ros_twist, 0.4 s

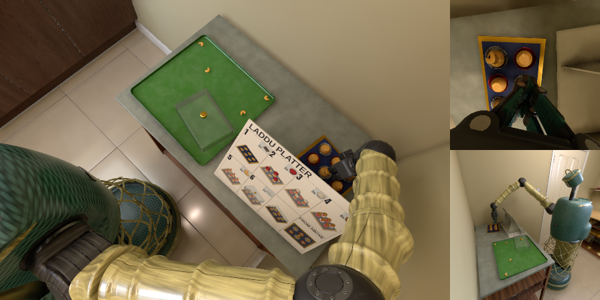R 726 -599 86, 1 0 -100, -88 47 -1, 0. Base. Camera 327 -379 930, 25 15 -96, 63 -78 4

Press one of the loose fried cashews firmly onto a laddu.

twist: {linear: {x: -0.001, y: -0.001, z: 0.039}, angular: {x: 0.00, y: 0.00, z: 0.00}}
gripper: {position: 0.000}
cmd_vel: {linear: {x: 0.000, y: 0.000}, angular: {z: 0.000}}
